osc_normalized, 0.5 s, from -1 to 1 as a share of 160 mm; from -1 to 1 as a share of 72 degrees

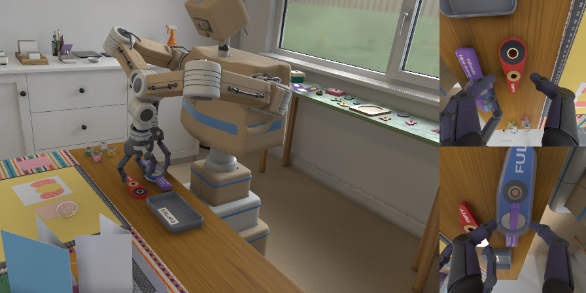R 302 20 31, 0 31 -95, -100 2 0, 55, tips 0 -35 146, 0 36 146. L 393 79 53, 0 -17 -98, 100 -2 0, 62, tips 0 40 146, 0 -39 147. Base. Camera 825 1103 620, -55 -75 -38, -82 56 8

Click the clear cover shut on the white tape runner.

[-0.001, 0.001, -0.029, -0.028, 0.001, 0.000, 0.37, 0.000, 0.000, 0.000, 0.000, 0.000, 0.000, 0.000, 0.000, 0.000, 0.000, 0.000, 0.000, 0.01, 0.000, 0.000, 0.000, 0.000, 0.000, 0.000, 0.000, 0.000, 0.000]
